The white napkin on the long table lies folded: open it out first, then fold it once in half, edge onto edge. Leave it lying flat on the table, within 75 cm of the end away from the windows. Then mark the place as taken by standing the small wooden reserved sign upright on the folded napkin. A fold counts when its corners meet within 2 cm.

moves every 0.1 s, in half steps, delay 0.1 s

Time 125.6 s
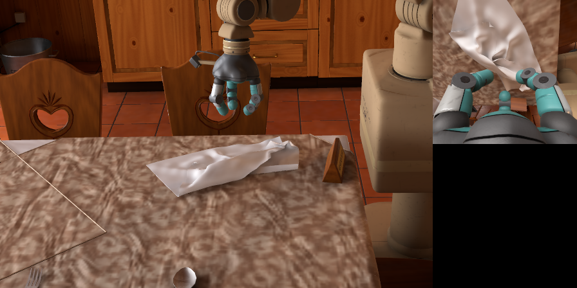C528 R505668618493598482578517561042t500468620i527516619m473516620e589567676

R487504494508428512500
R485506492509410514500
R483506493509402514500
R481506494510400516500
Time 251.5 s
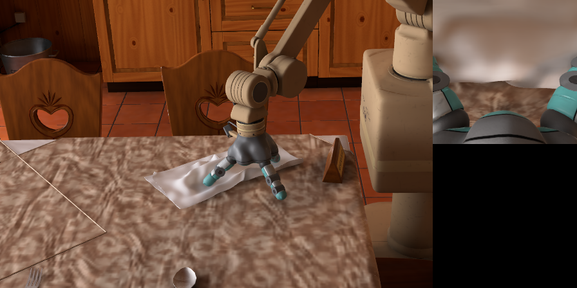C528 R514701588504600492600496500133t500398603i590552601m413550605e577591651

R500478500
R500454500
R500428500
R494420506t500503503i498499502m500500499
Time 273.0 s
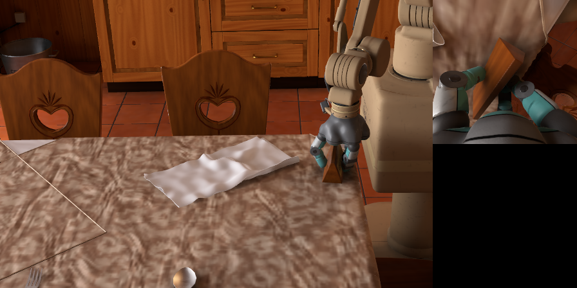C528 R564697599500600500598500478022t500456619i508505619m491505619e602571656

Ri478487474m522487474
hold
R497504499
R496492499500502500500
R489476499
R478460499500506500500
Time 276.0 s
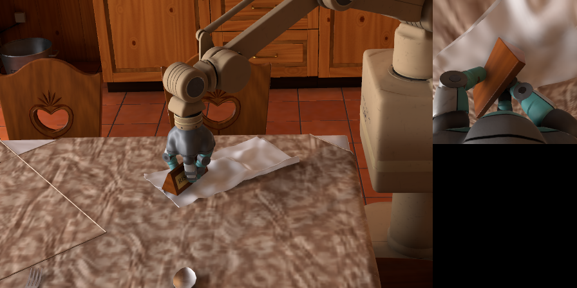C528 R479695590500600501583500444019t500457619i507504618m492505618e563612651

R502508499
hold
R500504500
Ri478488475
hold
Rt500525489i479488476m521488476
Rt500520493i489494488m511493487
Rt500510498i507504499m493504499
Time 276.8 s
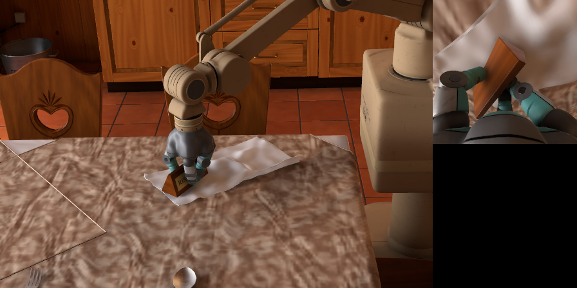C528 R479696590500600501583501444019t500457619i507504618m492505618e563612651

Rt500502501i526515502m474515502
Ri528516502m473516502
R502502499t500502500i527516500m473516500
Ri518510499m484509499
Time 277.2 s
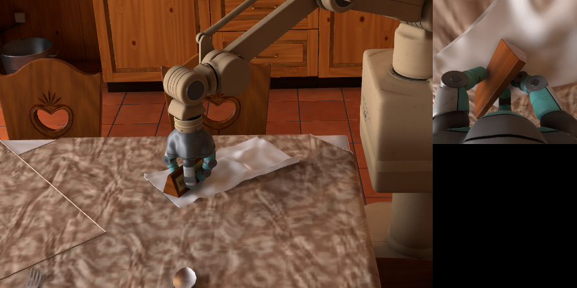C528 R479696590500600501583501444043t500458620i522513619m477513619e563613651

Ri507504500m493504500
R501496502m498501501
R501478502t500498500i501500501m499500501
R500458500t500497500i501501501m499501501
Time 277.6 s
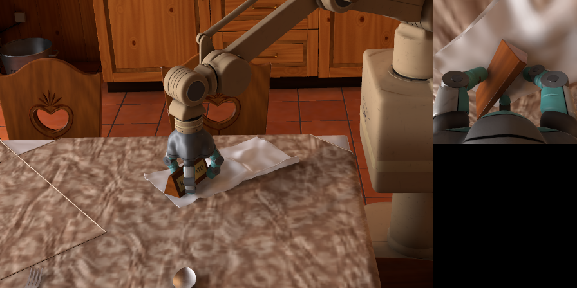C528 R479696590500600501583501444065t500458620i537522619m462522619e563612651

R502438499t500496500i503502500m497502500
R503424501t500498500i501501500m499500500
R506412504t500496500i503502500m497502500
R509408508t500499500i501501500m499501500
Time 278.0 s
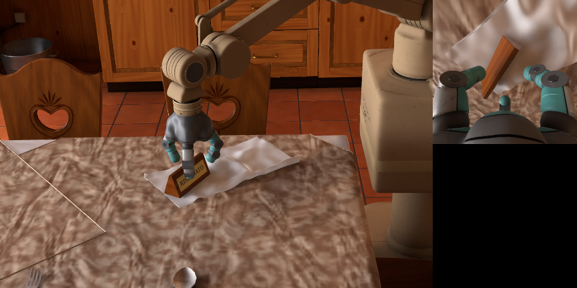C528 R480682590500600501583501444070t500455620i539523620m461523620e566604653

R515408514t500496500i504502500m496502500
R523410520t500499500i501501500m499501500
R535418528t500496500i504502500m496502500
R544426538t500499500i501501500m499501500
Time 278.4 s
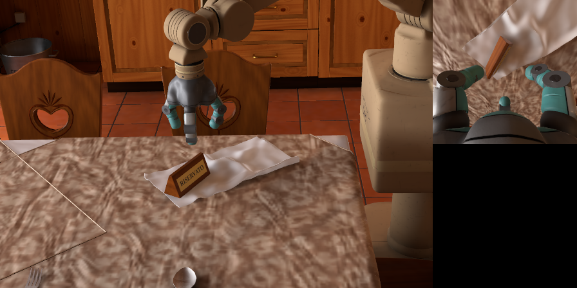C528 R483664593500600501583501444075t500452620i541524620m458524620e570595656

R554438547t500496500i504502500m496502500
R561448551t500499500i501501500m499501500
R561460549t500496500i504502500m496502500
R553468544t500493500i506504500m494503500
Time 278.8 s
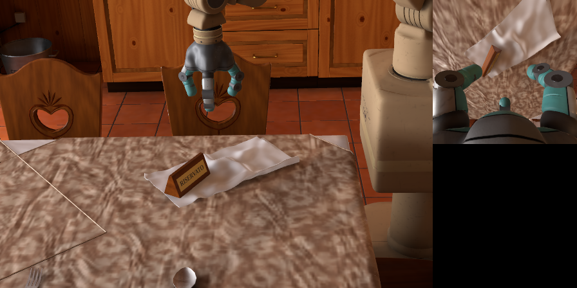C528 R494651602499600500583501444081t500449620i544525620m456525620e581578664

R532482527t500490500i509505500m491505500
Rt500491500i509505500m492505500
hold
hold
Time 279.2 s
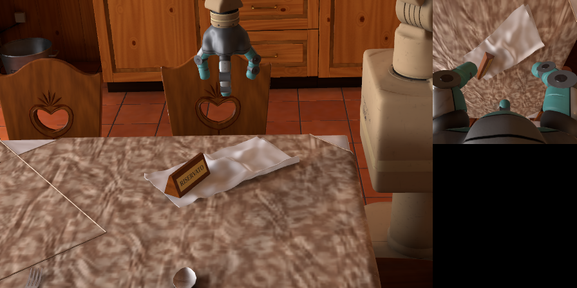C528 R501647609500600501583501444100t500439620i552530620m448530620e588571670

hold
Rt500499500
hold
hold
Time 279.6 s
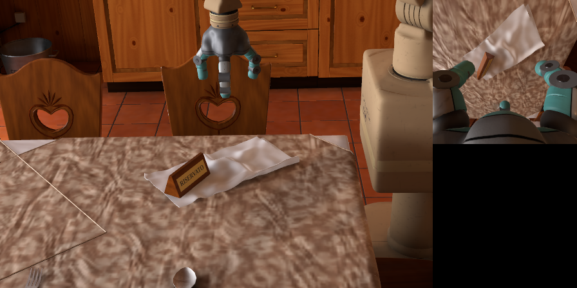C528 R501647609500600501583501444104t500438620i554531620m446531620e588571670

hold
hold
hold
hold
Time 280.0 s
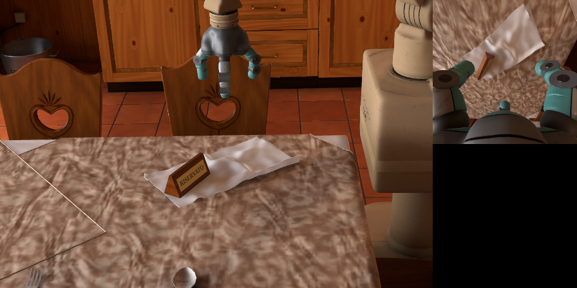C528 R501647608500600501583501444105t500437620i555531620m446531620e588571670

done
